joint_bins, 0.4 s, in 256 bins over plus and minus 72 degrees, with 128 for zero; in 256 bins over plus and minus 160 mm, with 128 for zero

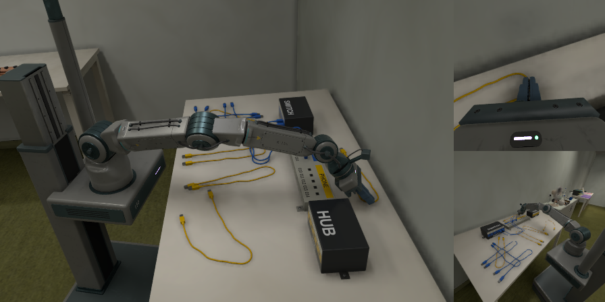R joints 8 74 29 37 -42 35 -160, 921 -3 16, 65 -3 -76, -4 -100 1, 2. Torso joints 408. Base. Camera 755 -985 816, -22 81 -54, 97 21 -8

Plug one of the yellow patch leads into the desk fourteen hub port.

129 124 128 133 128 128 129 0 128 128 128 128
